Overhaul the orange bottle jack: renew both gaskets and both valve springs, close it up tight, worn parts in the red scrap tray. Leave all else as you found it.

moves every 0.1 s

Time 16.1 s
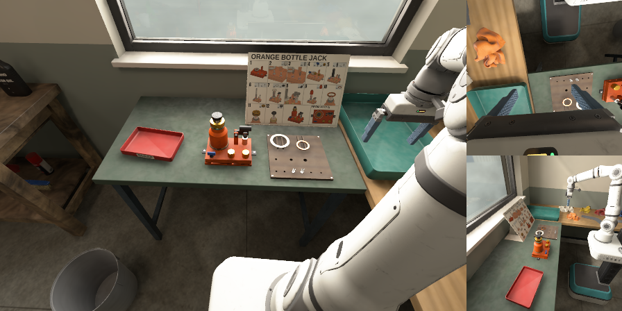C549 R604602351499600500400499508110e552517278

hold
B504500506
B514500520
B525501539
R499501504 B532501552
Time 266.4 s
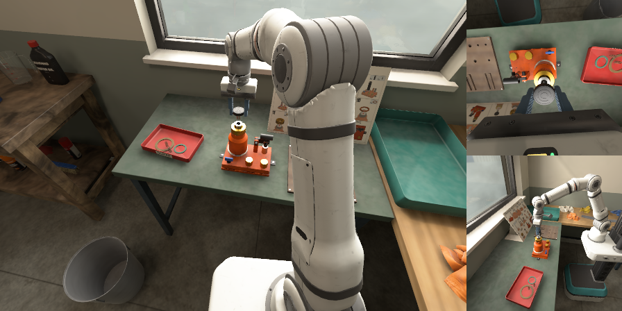C549 R504619401501600500401501516041e526531315

hold
hold
hold
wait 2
R501505500
R501511499
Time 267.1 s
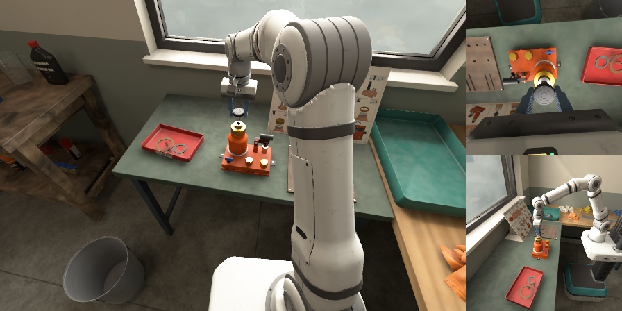C549 R504620401501600500401501516041e526531316

R500515499
R500514499
R500514499
R500513500
R500512500
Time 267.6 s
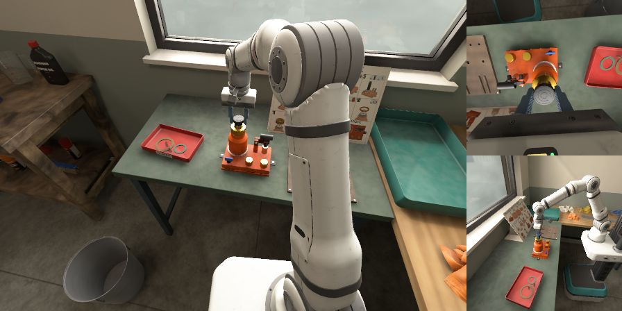C549 R504628401501600500401501516041e526533317

R500511500
hold
R500501500
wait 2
R500500500500500500510
R500500500500500500509
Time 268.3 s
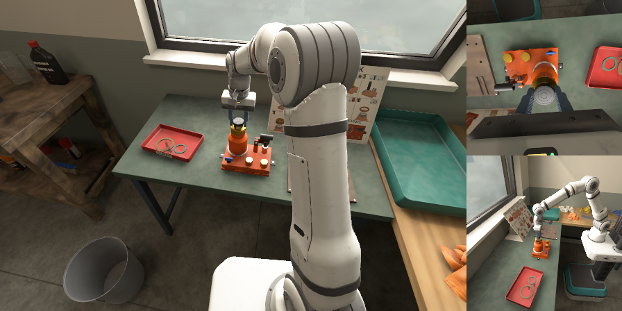C549 R504631401500600500401500516041e525534319

hold
hold
hold
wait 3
R500490500
R500478499
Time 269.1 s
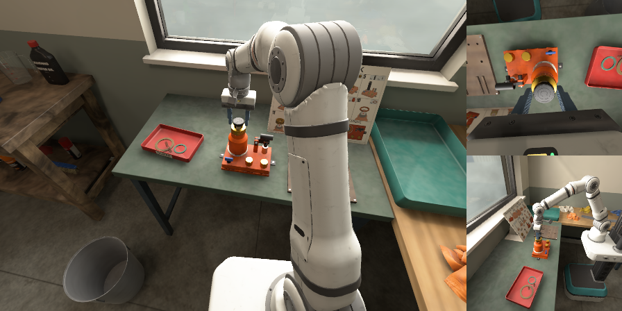C549 R504629401501600500401501516050e526533318

R501465495
R503458490500500500530
R505459479
R508466467
R511474458
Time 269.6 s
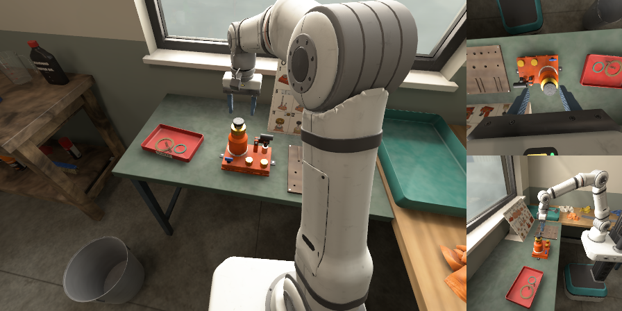C549 R507609390500600500401500516066e529525305

R512481455
R511486457
R509489462
R507494471
R505499481
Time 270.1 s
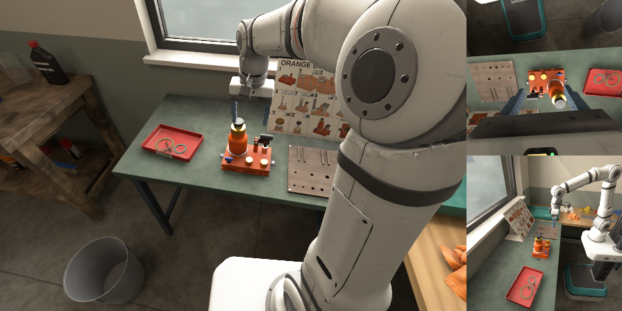C549 R512603371500600500401500516080e534518285

R503502491
hold
hold
hold
hold
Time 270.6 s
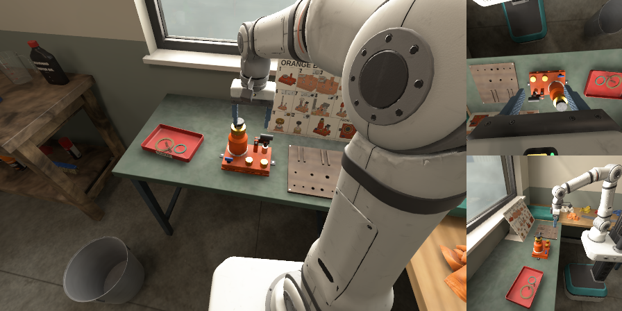C549 R512603369500600500401500516080e534517283

hold
hold
hold
hold
hold
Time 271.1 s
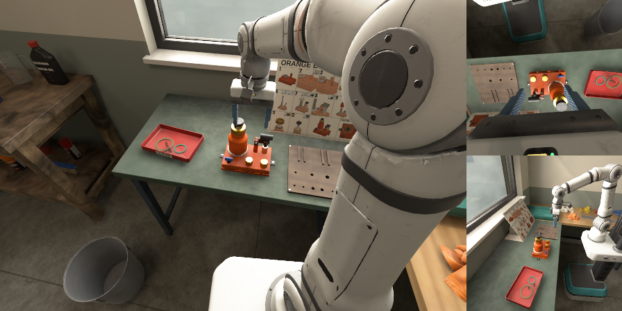C549 R512603369501600500401501516080e534517283

done
